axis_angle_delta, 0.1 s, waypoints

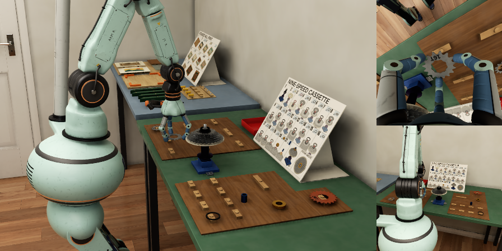R 299 14 77, 0 1 -100, 93 37 0, 64, tips 0 -40 147, 34 20 146, -35 20 146. Base. Camera -362 -1550 718, 40 86 -33, 91 -42 -1

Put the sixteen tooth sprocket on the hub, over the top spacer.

position: 1.7 -4.8 5.6; rotation: -0.01 0.18 0.98 3.5; gripper: 5.0; thumb: 0.0 0.3 -0.1; index: -0.3 -0.3 0.0; middle: 0.4 -0.1 -0.1
base: 0.1 0.0 0.0
